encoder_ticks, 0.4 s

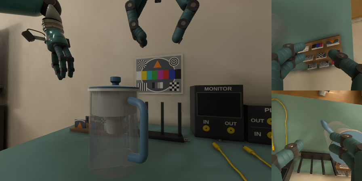R joints 148 33 -76 90 125 -95 -19, 365 87 287, -3 1 -100, -35 94 2, 45, tips 0 -31 145, 12 31 147, -12 30 146. L joints 127 119 -78 110 -67 97 102, 396 446 247, 16 -9 -98, 17 98 -6, 40, tips 0 29 145, 12 -28 146, -12 -28 147. Torso joints 385. Base. Camera 176 40 183, 89 45 1, 45 -89 0
3731,2428,1187,3067,3466,969,1833,45,0,-31,145,12,31,147,-12,30,146,3498,3406,1156,3301,1286,3156,3213,40,0,29,145,12,-28,146,-12,-28,147,385,0,0,2048

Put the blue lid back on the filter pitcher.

done
